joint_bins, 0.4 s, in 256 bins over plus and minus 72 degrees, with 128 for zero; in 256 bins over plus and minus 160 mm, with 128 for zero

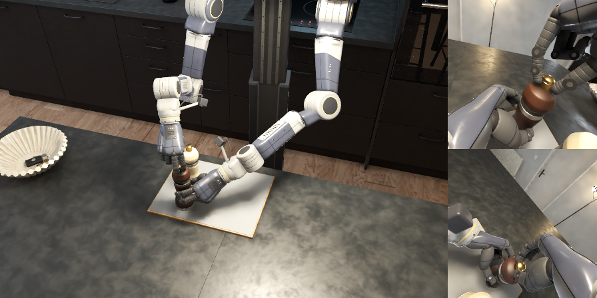R joints 29 24 -27 99 20 -84 -12, 524 -211 1096, 0 1 -100, 96 27 0, 12, tips 15 34 124, 24 61 125, 6 60 125, -10 41 57, -22 41 52. L joints -8 38 -52 44 92 -20 -1, 526 -206 993, -21 -80 -56, -97 25 0, 40, tips 15 -20 124, 24 -74 125, 6 -75 125, -10 -43 56, -22 -42 51. Torso joints 799. Base. Camera 1462 131 2014, -74 -16 -66, -18 98 -3

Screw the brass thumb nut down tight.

103 130 125 126 70 109 219 0 128 128 128 128 128 128 128 128 128 127 129 127 128 128 127 128 128 128 128 128 128 128 66 128 128 128 128 128 128 128 128 128 128 128 128 128 128 128 128 128 128 128
